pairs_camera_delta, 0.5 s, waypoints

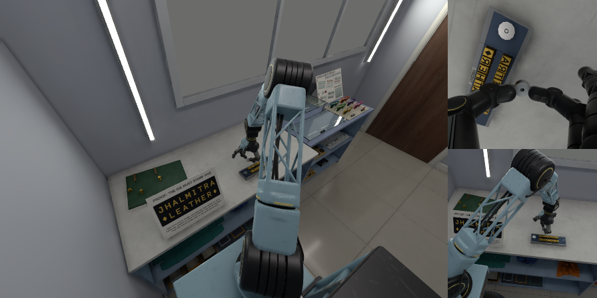R 160 67 1176, 0 72 69, -83 -39 40, 17, tips 0 -21 159, 30 95 176, 0 19 161, -30 94 176. Base. Camera 1731, 0 -72 -69

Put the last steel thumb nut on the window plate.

position x=+138 y=-16 z=+27 rotation rx=+0.2 ry=-8.0 rz=-7.2 grip=-15 thumb thumb_x=+0 thumb_y=+7 thumb_z=-4 index index_x=+0 index_y=+0 index_z=+0 middle middle_x=+0 middle_y=-10 middle_z=-5 ring ring_x=+0 ring_y=+0 ring_z=+0
